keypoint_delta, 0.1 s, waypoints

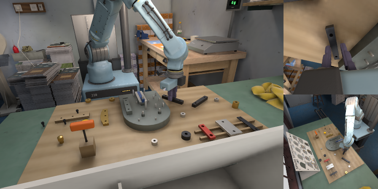R 126 315 617, 0 100 0, -65 0 -76, 23. Camera 349, -2 44 90, 100 4 0

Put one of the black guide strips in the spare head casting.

R500499500501501499500500500
